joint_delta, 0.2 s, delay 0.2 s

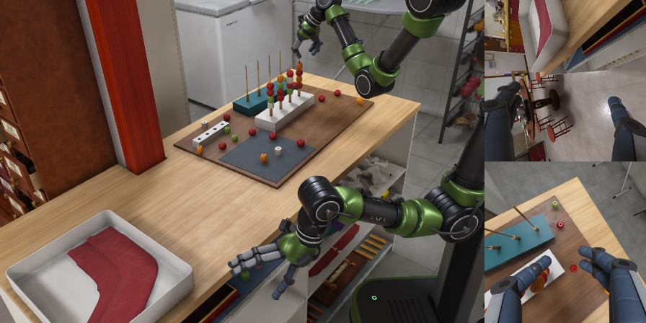R joints 63 25 110 32 -107 103, 365 -700 212, 2 -41 -91, -92 -36 14, 41, tips 0 -30 145, 12 28 147, -12 28 146. L joints 15 5 113 0 -104 0, 592 352 103, 78 20 -60, -58 -15 -80, 126, tips 0 75 145, 12 -74 147, -12 -74 147. Torso joints 636. Base. Camera 581 1011 861, 3 -83 -56, -100 0 -6

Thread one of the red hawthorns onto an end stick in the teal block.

R632392520579516291501t500500500i500500500m500500500 L500501499500500500500
